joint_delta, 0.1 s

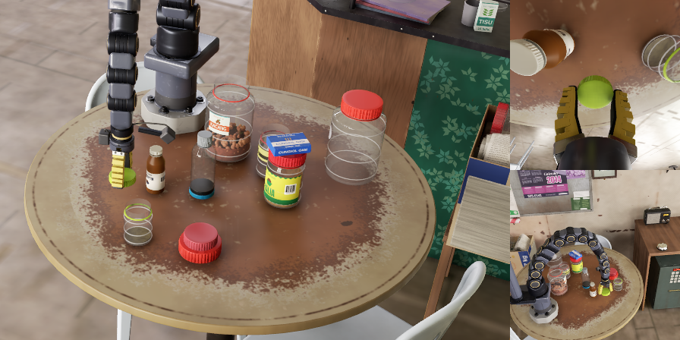R joints 77 15 6 28 -20 8 -82, 61 -371 79, -1 1 -100, 26 -97 -1, 48. Camera 782 -1644 1097, -27 78 -56, 92 37 8

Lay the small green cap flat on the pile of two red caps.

R449489515480514537505482
